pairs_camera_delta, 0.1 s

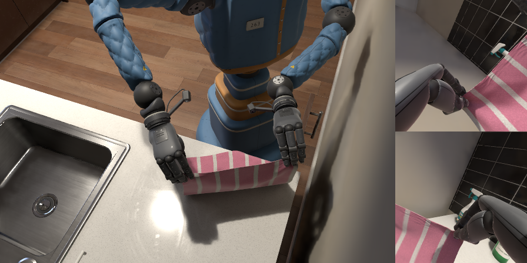R -25 106 814, 41 81 42, 4 45 -89, 0, tips 16 37 125, 24 49 124, 6 49 126, -13 48 121. L 226 70 817, 17 98 -5, 20 2 98, 0, tips 17 -36 124, 24 -50 125, 6 -48 125, -13 -47 121. Camera 1817, -8 -56 -82

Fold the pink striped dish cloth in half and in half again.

R: position x=+1 y=+3 z=+23 rotation rx=-1.9 ry=+0.8 rz=+0.6 thumb thumb_x=+1 thumb_y=+17 thumb_z=-6 index index_x=-1 index_y=-7 index_z=-3 middle middle_x=+0 middle_y=-6 middle_z=-3 ring ring_x=+0 ring_y=+0 ring_z=+0 | L: position x=+1 y=+4 z=+22 rotation rx=+0.4 ry=-0.3 rz=-0.3 thumb thumb_x=+1 thumb_y=-14 thumb_z=-5 index index_x=-1 index_y=+9 index_z=-3 middle middle_x=+0 middle_y=+4 middle_z=-3 ring ring_x=+0 ring_y=+0 ring_z=+0
